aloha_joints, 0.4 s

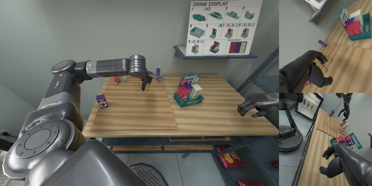R joints 85 24 -62 30 102 -103 -96, 586 -248 134, 0 -1 -100, -26 97 -1, 31, tips 15 24 124, 24 70 126, 7 70 126, -10 40 66, -22 39 60. L joints 87 62 -79 125 53 -87 64, 459 270 168, 4 14 -99, -99 -9 -6, 54, tips 15 -12 124, 23 -81 125, 6 -82 125, -10 -41 65, -22 -40 58. Torso joints 308. Base. Head 35 43. Camera 76 48 542, 58 41 -70, 57 -82 -2
[1.527, 1.090, -1.376, 2.185, 0.920, -1.525, 1.116, 0.57, 0.015, -0.012, 0.124, 0.023, -0.081, 0.125, 0.006, -0.082, 0.125, -0.010, -0.041, 0.065, -0.022, -0.040, 0.058, 1.486, 0.421, -1.079, 0.523, 1.773, -1.795, -1.668, 0.32, 0.015, 0.024, 0.124, 0.024, 0.070, 0.126, 0.007, 0.070, 0.126, -0.010, 0.040, 0.066, -0.022, 0.039, 0.060, 0.308, 0.000, 0.000, 0.000, 0.602, 0.754]

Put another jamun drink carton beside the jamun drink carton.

[1.494, 1.392, -1.313, 2.283, 0.977, -1.543, 1.204, 0.57, 0.015, -0.012, 0.124, 0.023, -0.081, 0.125, 0.006, -0.082, 0.125, -0.010, -0.041, 0.065, -0.021, -0.039, 0.060, 1.486, 0.419, -1.080, 0.521, 1.772, -1.795, -1.669, 0.32, 0.015, 0.024, 0.124, 0.023, 0.070, 0.126, 0.007, 0.070, 0.126, -0.010, 0.040, 0.066, -0.021, 0.039, 0.059, 0.308, 0.000, 0.000, 0.000, 0.602, 0.754]
